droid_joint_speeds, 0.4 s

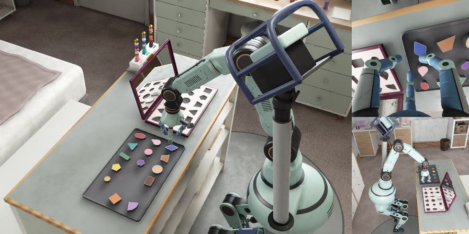R joints -4 10 115 -2 42 -44, 401 27 59, 1 -1 -100, 66 75 0, 42, tips 0 -29 147, 25 15 147, -25 15 146. Torso joints 157. Base. Camera -97 1076 1272, 30 -66 -69, -90 -44 2

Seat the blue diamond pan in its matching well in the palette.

[-0.16, -0.02, 0.10, -0.06, -0.06, 0.00, 0.70, 0.000, 0.000, 0.000, 0.000, 0.000, 0.000, 0.000, 0.000, 0.000, 0.000, 0.000, 0.000, 0.000]
